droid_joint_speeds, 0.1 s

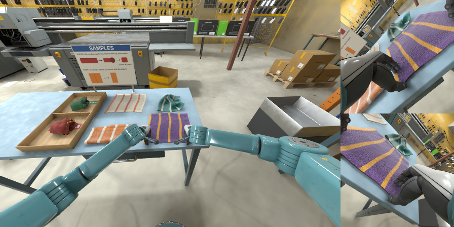R joints 66 29 -88 97 22 -71 80, 533 -97 836, 5 0 -100, 100 0 5, 40, tips 15 19 124, 21 74 126, 4 74 125. L joints 37 23 -47 99 8 -76 49, 534 127 836, 5 0 -100, -100 0 -5, 40, tips 15 -19 125, 21 -74 125, 4 -74 125. Torso joints 321. Base. Head 0 42. Camera 146 0 1384, 74 0 -67, 0 -100 0

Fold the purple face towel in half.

[0.00, 0.00, 0.00, 0.00, 0.00, 0.00, 0.00, 0.57, 0.000, 0.000, 0.000, 0.000, 0.000, 0.000, 0.010, 0.003, 0.009, 0.00, 0.00, 0.00, 0.00, 0.00, 0.00, 0.00, 0.58, -0.003, -0.010, -0.001, 0.000, 0.000, 0.000, 0.000, 0.000, 0.000, 0.000, 0.000, 0.000, 0.00, 0.00, 0.00]
